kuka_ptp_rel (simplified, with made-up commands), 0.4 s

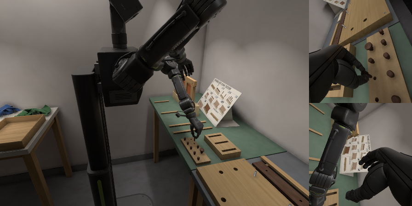R joints 137 19 -113 131 70 -49 69, 395 43 424, 28 -11 -95, 60 79 9, 63, tips 13 2 104, 18 77 105, 3 77 105, -11 77 102, -23 78 90. L joints 82 16 -130 92 34 -17 57, 455 -27 71, 1 -1 -100, -43 90 -1, 2, tips 13 -29 104, 14 -50 105, 6 -38 53, -8 -34 48, -18 -34 44. Torso joints 925. Base. Camera 32 -768 640, 21 90 -39, 97 -23 0

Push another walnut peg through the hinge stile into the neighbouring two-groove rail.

R: PTP_REL {A1 0.15, A2 0.01, A3 0.05, A4 -0.10, A5 0.30, A6 0.06, A7 -0.21}
R: GRIP(63.1)
L: PTP_REL {A1 9.96, A2 -0.18, A3 -3.14, A4 7.01, A5 2.54, A6 0.15, A7 4.78}
L: GRIP(0.5)
SET_torso({t1 -1.1})
